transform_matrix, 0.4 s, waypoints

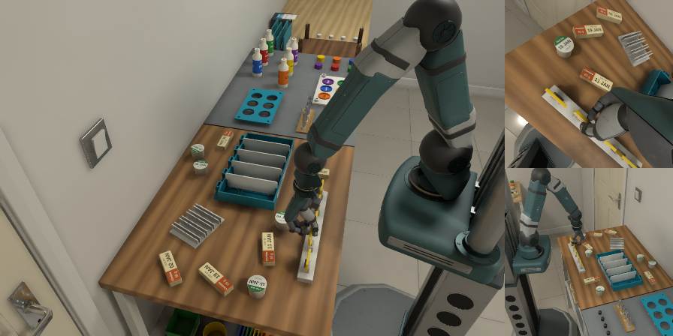R 291 211 75, -58 -14 -80, 78 19 -60, 0, tips 17 46 122, 18 60 109, 6 44 74. Base. Camera 107 856 866, 37 -66 -65, -87 -49 -1
matrix: -0.237 0.778 -0.581 0.291 0.972 0.191 -0.140 0.211 0.002 -0.598 -0.801 0.075; gripper: 0.000; thumb: 0.017 0.046 0.122; index: 0.018 0.060 0.109; middle: 0.006 0.044 0.074
base: 0.000 0.000 0.000

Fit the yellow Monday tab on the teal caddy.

matrix: -0.237 0.778 -0.582 0.316 0.971 0.191 -0.141 0.206 0.001 -0.599 -0.801 0.138; thumb: 0.019 0.056 0.118; index: 0.019 0.057 0.108; middle: 0.005 0.044 0.074
